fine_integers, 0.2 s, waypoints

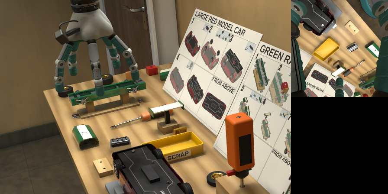R 494 -181 280, 0 -1 -100, -1 100 -1, 156, tips 0 -86 147, 81 -27 147, 50 69 147, -50 69 147, -81 -27 147. Base. Camera 491 -1191 628, 10 92 -38, 98 -15 -11
49420,-18094,27958,-185,31394,-98,15558,0,-8576,14688,8127,-2664,14702,5046,6941,14701,-5045,6940,14701,-8125,-2664,14702,0,0,0

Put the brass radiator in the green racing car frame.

51949,-16425,25486,-731,31308,-514,13777,0,-7576,14688,7227,-2364,14702,4446,6141,14701,-4445,6140,14701,-7225,-2364,14702,3,0,0
